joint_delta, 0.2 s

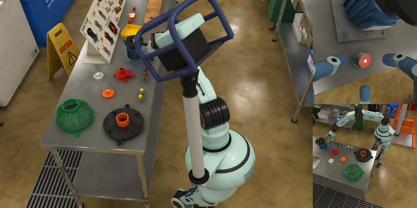R joints 32 59 57 9 22 53, 670 -431 898, 50 -30 -81, -10 -95 29, 61, tips 0 -39 147, 33 19 147, -33 19 147. Torso joints 283. Base. Camera -429 855 2169, 45 -53 -72, -80 -60 -5

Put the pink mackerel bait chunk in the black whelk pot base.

R501510485500504499501t500500500i500500500m500500500 B500500500
